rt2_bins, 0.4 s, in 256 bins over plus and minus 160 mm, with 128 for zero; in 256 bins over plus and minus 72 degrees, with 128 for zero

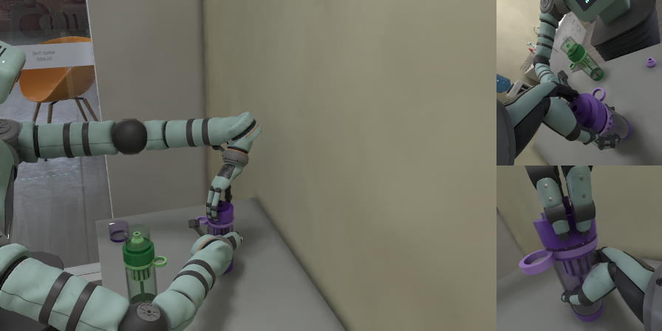R 572 28 878, -19 81 -55, 97 23 0, 51, tips 13 9 104, 18 71 105, 4 74 105. L 579 20 978, 0 0 -100, 69 73 0, 64, tips 13 -3 104, 20 -80 105, 4 -79 105. Base. Camera 302 -1028 1606, 28 86 -43, 95 -31 1

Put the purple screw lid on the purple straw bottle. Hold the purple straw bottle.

0 128 128 128 128 128 128 142 128 128 128 128 128 128 128 128 128 128 128 128 128 128 134 0 129 138 127 127 119 127 128 118 128 128 128 128
